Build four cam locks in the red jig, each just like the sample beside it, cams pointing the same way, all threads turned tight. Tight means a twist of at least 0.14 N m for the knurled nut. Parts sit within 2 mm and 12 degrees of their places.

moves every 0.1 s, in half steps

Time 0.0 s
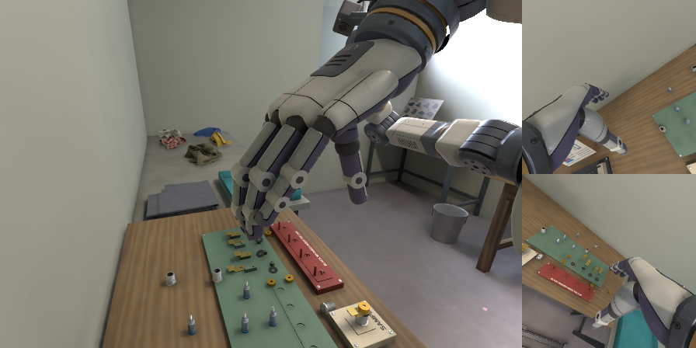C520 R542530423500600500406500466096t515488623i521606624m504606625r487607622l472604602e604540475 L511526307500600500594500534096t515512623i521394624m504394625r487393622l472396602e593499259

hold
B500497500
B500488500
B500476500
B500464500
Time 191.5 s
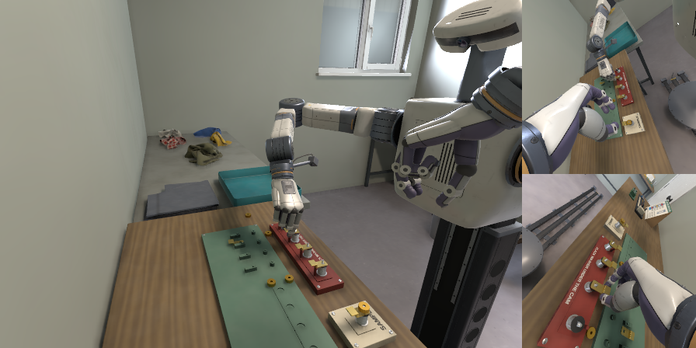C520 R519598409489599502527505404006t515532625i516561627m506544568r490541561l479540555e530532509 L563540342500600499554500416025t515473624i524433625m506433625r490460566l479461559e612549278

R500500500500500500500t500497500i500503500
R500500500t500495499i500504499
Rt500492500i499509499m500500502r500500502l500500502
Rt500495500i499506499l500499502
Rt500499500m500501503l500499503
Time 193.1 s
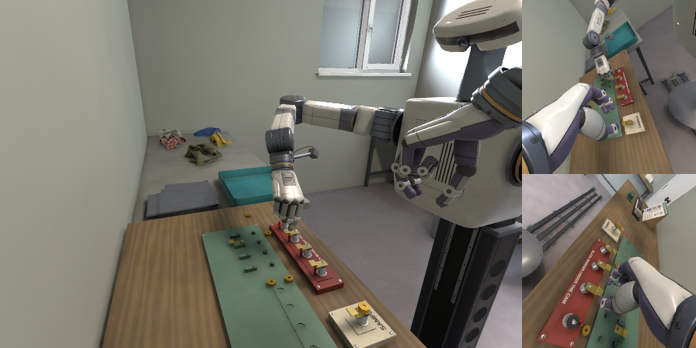C520 R519592409489599502528505404015t515526624i515568625m507544575r490541566l479539560e530530510 L563540342500600499554500416025t515473624i524433625m506433625r490460566l479461559e612549278

R492492500501494498500t500504500i500496500
R479486502501488498500
R451490505501472496500t500504500i500496500
R427498509504456495500t500504500i500496500
R412504509502442492500i500496500
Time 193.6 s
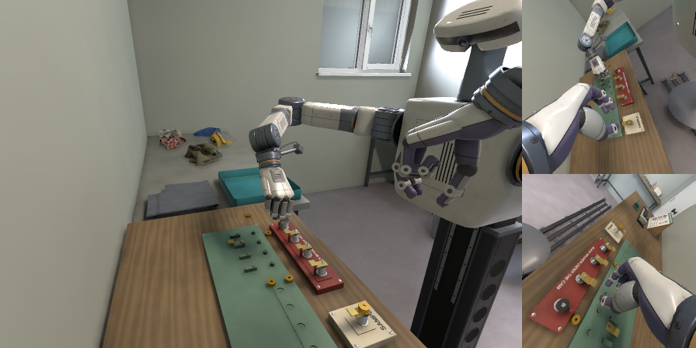C520 R511590410491600501544505411008t515530624i515563625m507544575r490541566l479539560e528531506 L563540342500600499554500416025t515473624i524433625m506433625r490460566l479461559e612549278

R406504509503434490500t499503500i500495500e460520420
R404506509501430490500t500504500i501495500e457516399
R409510508500434492500t500504500i501495500e460514389
R424532506502446494500t500504500i501495500e470522396
R440554506503462497500t500504500i500495500e482528414
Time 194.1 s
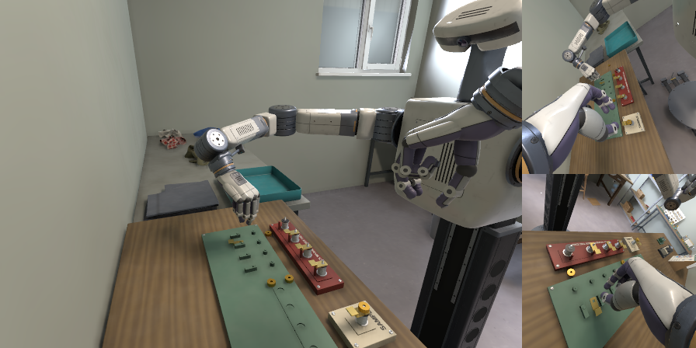C520 R489593412499600499585500447000t515536624i516556626m507544575r490541566l479539560e519536483 L563540342500600499554500416025t515473624i524433625m506433625r490460566l479461559e612549278

R465566505502478499500t500504500i500495500e489530441
R486560505t500504500i500496500
R498546501t500504500
R500528500t500502499i501496499
Rt501511496i502487495m500500498r500500499l500500498
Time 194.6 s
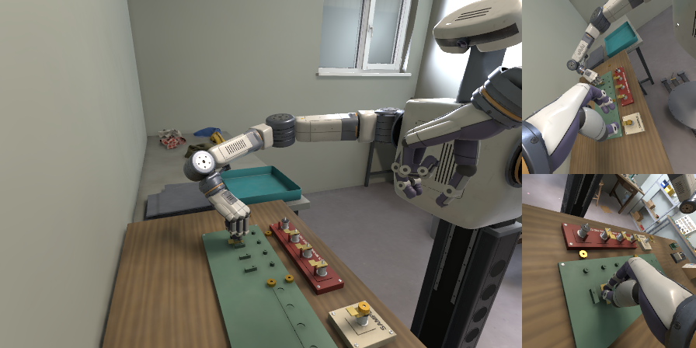C520 R485606413500600500589500455000t515540625i516552626m507544575r490541566l479539560e518543475 L563540342500600499554500416025t515473624i524433625m506433625r490460566l479461559e612549278

R500504500t500504498i501494498m500500497r500500497l500500497
Rt500504499m500500497
Rm500500497r500500497l500500497
Rm500500497r500500497l500501498
Rm500500497r500501498
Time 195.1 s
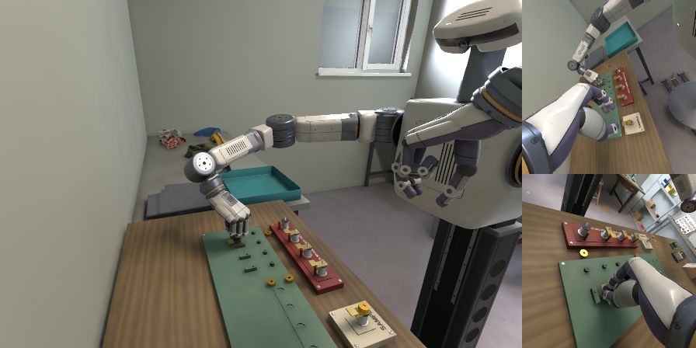C520 R485607413500600500589500455000t515540624i517551625m507544570r490541562l479539556e518543475 L563540342500600499554500416025t515473624i524433625m506433625r490460566l479461559e612550278

hold
Ri501496499
hold
R500502500t500504499
R501508498
R501510498t500503498
Rt501508497i501492497
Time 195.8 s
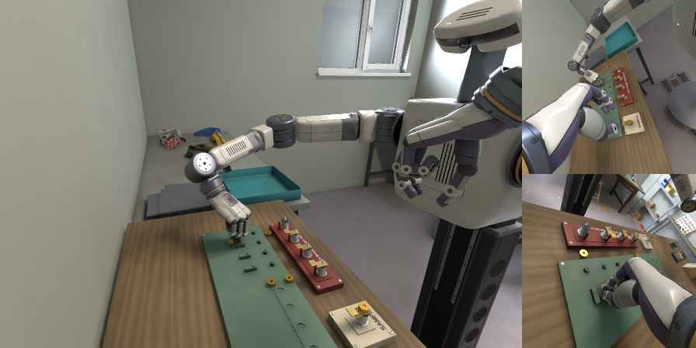C520 R485607412500600499589500455000t515539624i517550625m507544568r490541561l479540555e518543475 L563540342500600499554500416025t515473624i524433625m506433625r490460566l479461559e612549278

R496510499t502519492i503482492
R492510500t503529487i505473486m500500498r499500498l500501498
R488510499i505474486m500500497r499500497
R485510500m500500497l500501498
R484510500t504523490i504478489m500500497r500501498l500501498
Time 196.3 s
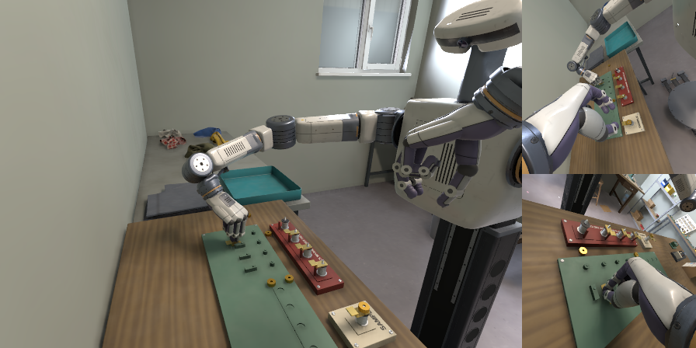C520 R483607412500600499589500455000t513541624i517549625m507544565r490541558l478541553e517544472 L564540342500600499554500416025t515473624i524433625m506433625r490460566l479461559e612550278

R485510500t505525489i505477488m500501498r500501498
R489502501i504477488
R493492502i504476488r500501499
R496480501t506527488i506474486
R498470499i505473486m500500499
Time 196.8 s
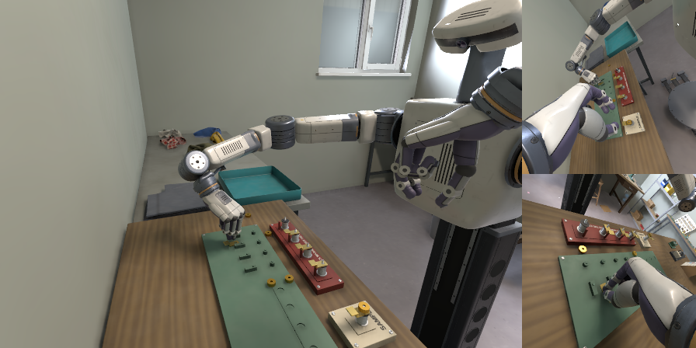C520 R481605412500600500589500455000t512541624i517549625m507545564r490543557l478542552e517543471 L563540342500600499554500416025t515473624i524433625m506433625r490460566l479461559e612550278

R500472500t504516494i502485493m500500501
Rt504514495i502488495r500499501l501499501
Rm500499503r500499502l501499502
R500502500t505528487i504473485m500500501r500500501l501499501
Rt506528487m500500499r500501499l500500499
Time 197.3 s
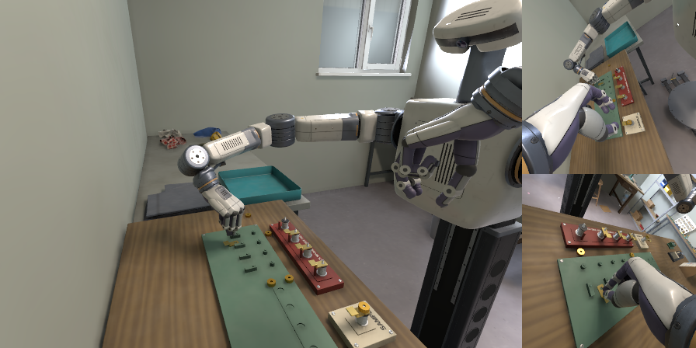C520 R481602412500600500589500455000t511543623i517549625m507544565r490542558l479541553e517542471 L563540342500600499554500416025t515473624i524433625m506433625r490460566l479461559e612550278

Rt505520492i504480491m500500497r500501497l500501498
Rt505510496i502490496m500500497
Rt504501499i501498499m500501497r500501498l500501498
Rt503501499i501499499m500500501r500500501l500500501
R500498500m500500503
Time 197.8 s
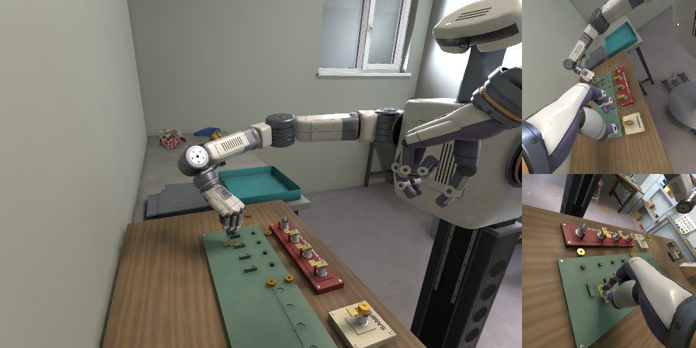C520 R481602412500600500589500455000t512541623i518551625m507545563r490543556l478542551e517542471 L563540342500600499554500416025t515473624i524433625m506433625r490460566l479461559e612550278

R501494498t502498500i500503501m500499505r500498504
R499488498t501488501i499512502m500500506r500499503l501498503
R497488495500504500500t501483501i498518501m500500506r500498507l501498505
R494490492500510500500t501485500m500500506r500499504l500499504
R492496490500524500500t501492500m500499505l500500502e500490508
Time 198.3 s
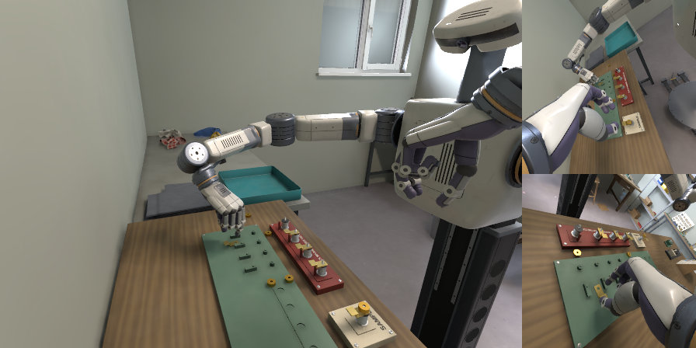C520 R480599411500600500587500451016t514525624i516568627m507544572r490541563l478540556e517541471 L563540342500600500554500416025t515473624i524433625m506433625r490460566l479461559e612550278

R492500490500540500500i499503499r500500502l500500502
R494504492500554500500
R496508493500560500500r500500502
R495510495500562500500t500501500i499500500r500500502l500500501
R497512495498560499500i499499500e515496560
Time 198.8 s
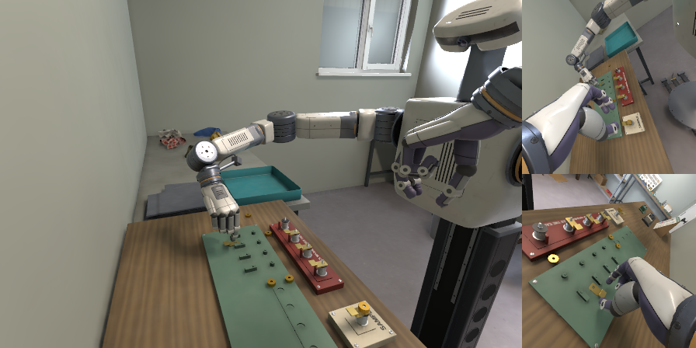C520 R479601409500600501555501416018t515524624i515570626m507543574r490540566l478540558e519540482 L563540342500600500554500416025t515473624i524433625m506433625r490460566l479461559e612549278

R499512498498550499500
R501512498498540499500l501500501
R499516498499524502500
R499520498l501499501
R500522500
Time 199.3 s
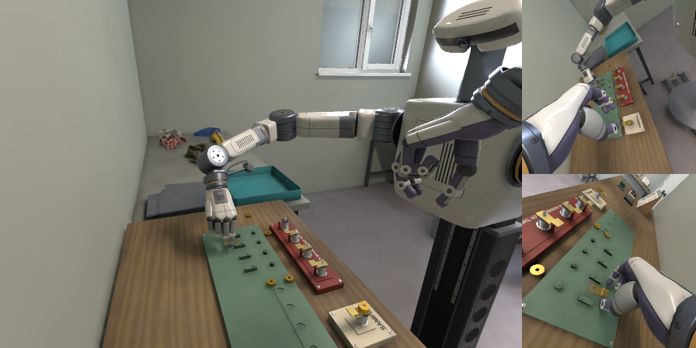C520 R478605408500600500533500406017t515524624i515569626m507543574r490540566l479539560e521541489 L563540342500600499554500416025t515473624i524433625m506433625r490460566l479461559e612549278

R500520500
R500514500
hold
hold
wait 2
R498504501501500498500t500504500i500494500
